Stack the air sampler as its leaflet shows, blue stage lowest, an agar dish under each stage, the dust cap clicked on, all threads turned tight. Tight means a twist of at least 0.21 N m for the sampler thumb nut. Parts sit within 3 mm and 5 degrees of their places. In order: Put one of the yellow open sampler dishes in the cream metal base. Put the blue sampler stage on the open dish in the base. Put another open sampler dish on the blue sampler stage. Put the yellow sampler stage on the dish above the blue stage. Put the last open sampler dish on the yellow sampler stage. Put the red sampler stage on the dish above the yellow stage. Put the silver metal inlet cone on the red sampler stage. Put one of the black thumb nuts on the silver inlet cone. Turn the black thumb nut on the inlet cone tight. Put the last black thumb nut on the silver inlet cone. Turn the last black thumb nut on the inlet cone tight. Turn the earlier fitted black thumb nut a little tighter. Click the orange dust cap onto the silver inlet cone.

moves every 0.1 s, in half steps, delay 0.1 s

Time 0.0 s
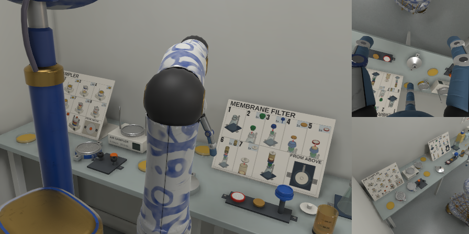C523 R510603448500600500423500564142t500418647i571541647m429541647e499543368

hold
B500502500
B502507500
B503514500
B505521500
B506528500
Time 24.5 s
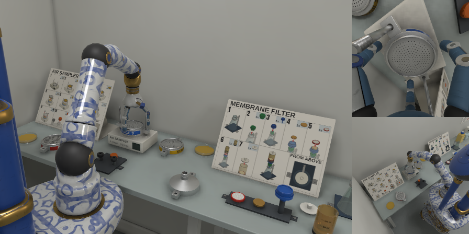C523 R456651590500600501400500495116t500436646i558534647m443533646e435562515

R585476475499534502500i496497500m504498500
R600498474499540502500t500501500
R602510475500544500500t500498500i499499500
R602518478499548497500t500504501i493496501m507496501e529518515
R602522478498548499500t500501500i499500500m500499500e531524519
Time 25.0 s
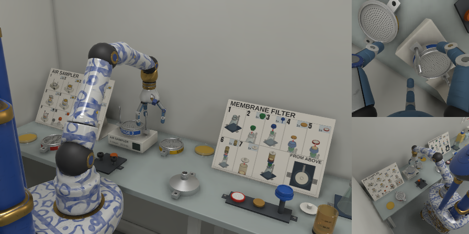C523 R479648584500600500404499529109t500437647i554531647m447531646e444563515

R598526480500548500500t500503500i496498500m503498500e538528519
R600528481501550498500t500500499i502501500m497502500e543532519
R599530483501550498500i502501500
R599532486500550500500t500499500
R599534486500550500500
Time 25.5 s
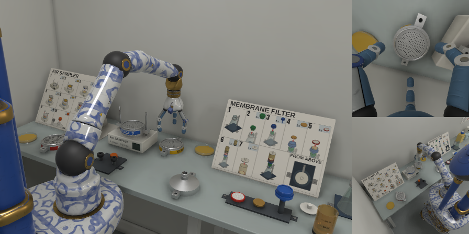C523 R506655579499600500427500568106t500439646i552530647m447531647e456573521

R598536487501550498500
R594538489501548498500
R593542491501546498500
R578544495501540498500
R560542497501532498500
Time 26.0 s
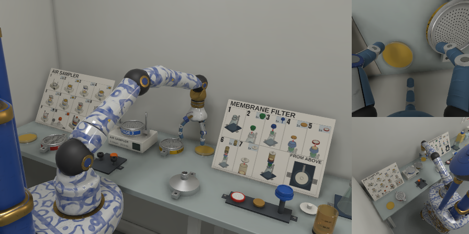C523 R531666576499600500464500593107t500438647i553531647m447531647e472592524

R537532499501522498500
R520524499501512498500
R507512500
hold
hold
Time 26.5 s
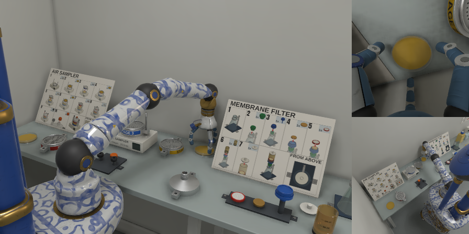C523 R539673576500600500478500598107t500438647i553531647m447531647e477598525

hold
hold
R499510502t500502500i499499500m501499500
R499520504t500505500i496498500m503498500
R499524504t500504500i499499500m501499500
R499518502t500504500i496498500m504498500
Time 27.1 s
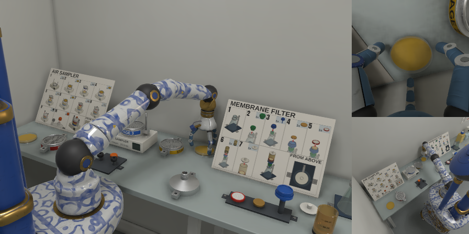C523 R538675577500600500478500597103t500441647i551530647m448530647e477600525

R499510502i496498500m504498500
Rt500502500
Rt500502500m503498500
Rt500505500i496498500m504498500
Rt500509500i496498500m504498500
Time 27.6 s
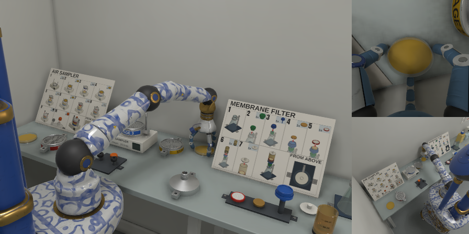C523 R538677577500600500478500597093t500445647i547527647m453527647e477601525

Ri496498500m504498500
Rt500499500i497498500m503498500
Rt500501500i492494500m508494500
Rt500505500i488491499m512492499
Rt500508500i488493499
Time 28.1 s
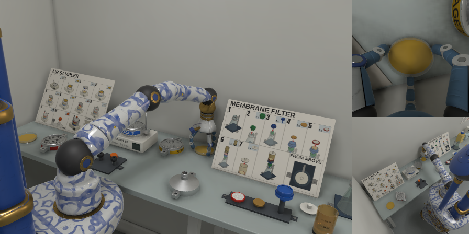C523 R538677577500600500478500597089t500446647i545525647m455526647e477601525

hold
Rt500508499i489495499m511495499
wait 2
R498484499
R494466498
R475444498500492500500
R453430497500484500500
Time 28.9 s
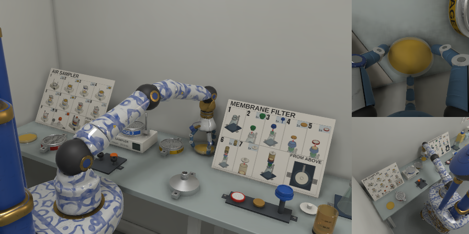C523 R536671577500600500476500597089t500447646i545526647m455526647e475595525

R435422497500476500500e440418493
R422422498500472500500
R415422500497468501500
R412426501497464501500
R411430502499462502500
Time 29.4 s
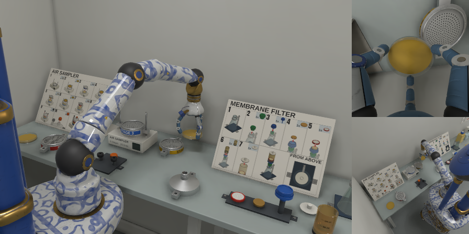C523 R518652577501600500454500589089t500447646i545526647m455526647e458574520

R411434502499460502500
R415440505499460502500
R417446509499460502500
R420448511497462501500
R420452511497462501500
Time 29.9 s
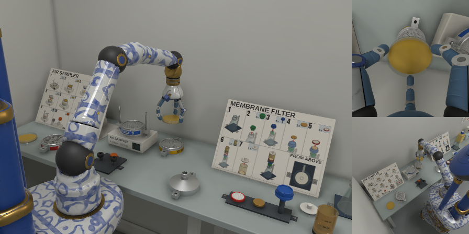C523 R495636578500600501425500566089t500447646i545526647m455526647e446562512

R419456512499462502500
R419460515499462502500
R420466518500462500500
R419474522500462500500
R420488525499460502500
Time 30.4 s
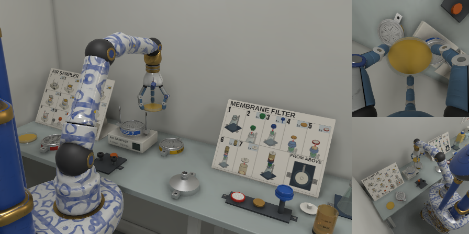C523 R473626582501600500407501536089t500447646i545526647m455526647e438557508

R422506529499462502500e474502509
R433536531501464503500e476508517
R445566530502466501500e485514521
R466580521500472500500
R482576512500480500500
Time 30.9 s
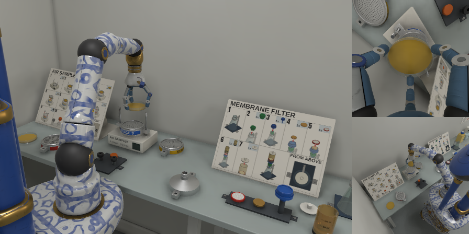C523 R456635589500600500400500502089t500447646i545526647m455526647e433560513

R494556505502488501500
R500534500502494501500
R499516497i489493499m510493499
R500504500500498500500
hold
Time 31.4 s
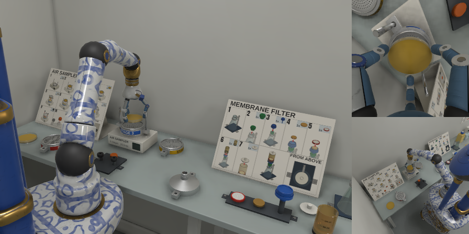C523 R454646590500600500400500494089t500447646i545526647m455525647e434561515

hold
hold
hold
R500512500
R498524499
R500532500
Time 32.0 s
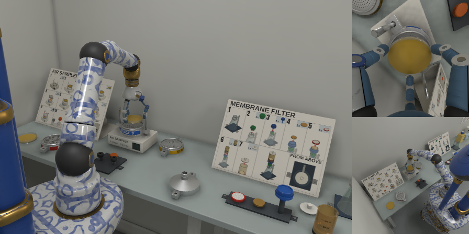C523 R454648590500600500400500494089t500447646i545525647m455525647e434562515

R501534498
R501526498
R498516499
R500508500
hold
